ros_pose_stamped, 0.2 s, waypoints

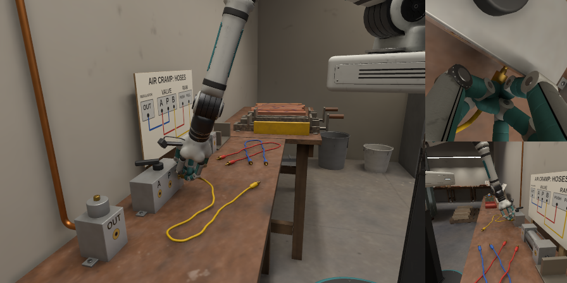R 544 305 56, 45 -7 -89, 1 -100 9, 5, tips 0 -4 136, 4 6 136, -12 -6 125, -2 15 142, -10 -9 142. Base. Camera -12 891 380, 58 -77 -27, -80 -60 -4
pose: {position: {x: 0.5437, y: 0.3045, z: 0.0560}, orientation: {x: 0.973, y: 0.015, z: 0.228, w: 0.042}}
gripper: {position: 0.0053}
thumb: {thumb_x: 0.0000, thumb_y: -0.0037, thumb_z: 0.1362}
index: {index_x: 0.0044, index_y: 0.0058, index_z: 0.1362}
middle: {middle_x: -0.0116, middle_y: -0.0063, middle_z: 0.1246}
ring: {ring_x: -0.0018, ring_y: 0.0149, ring_z: 0.1424}
little: {little_x: -0.0102, little_y: -0.0093, little_z: 0.1424}
base: {forward: 0.0000, left: 0.0000, turn_left: 0.000}

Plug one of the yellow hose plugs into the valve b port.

pose: {position: {x: 0.5527, y: 0.3087, z: 0.0567}, orientation: {x: 0.972, y: 0.015, z: 0.229, w: 0.041}}
gripper: {position: 0.0122}
thumb: {thumb_x: 0.0000, thumb_y: 0.0071, thumb_z: 0.1273}
index: {index_x: -0.0191, index_y: 0.0064, index_z: 0.1143}
middle: {middle_x: -0.0084, middle_y: -0.0110, middle_z: 0.1238}
ring: {ring_x: 0.0125, ring_y: -0.0172, ring_z: 0.1103}
little: {little_x: 0.0198, little_y: 0.0087, little_z: 0.1104}
base: {forward: -0.0001, left: -0.0001, turn_left: 0.000}
